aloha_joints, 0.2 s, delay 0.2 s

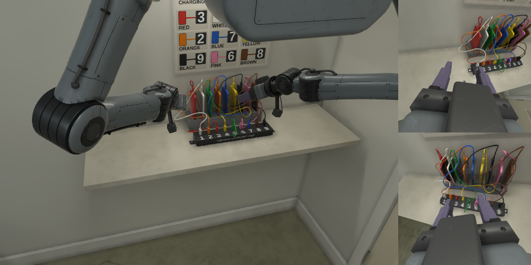R joints -27 25 -32 116 15 -28 9, 365 -116 1003, 76 28 -59, 34 -94 -1, 60. L joints -28 34 -30 117 12 -25 18, 365 164 1004, 76 -28 -58, -34 -94 0, 60. Torso joints 748. Base. Camera -553 337 1514, 80 -23 -56, -27 -96 1
[-0.481, 0.599, -0.525, 2.040, 0.217, -0.440, 0.314, 0.64, -0.467, 0.438, -0.562, 2.021, 0.257, -0.490, 0.159, 0.64, 0.748, 0.000, 0.000, 0.000]

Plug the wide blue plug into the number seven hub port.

done
